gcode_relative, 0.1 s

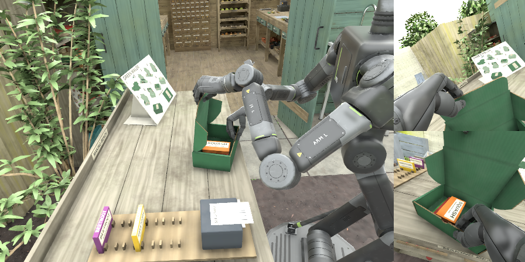R 409 -34 920, -7 43 -90, 98 19 1, 0, tips 16 39 124, 21 51 126, 5 50 125, -12 47 121, -28 49 109. L 526 46 1129, 44 -30 -85, -89 0 -46, 0, tips 15 -38 124, 21 -50 126, 5 -50 123, -13 -48 122, -28 -50 110. Base. Camera 264 904 1519, 28 -81 -51, -96 -29 -5

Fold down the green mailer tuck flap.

T2 G91 G1 X-5.4 Y-0.1 Z-3.0 A-0.2 B-3.6 C0.0 S0.0
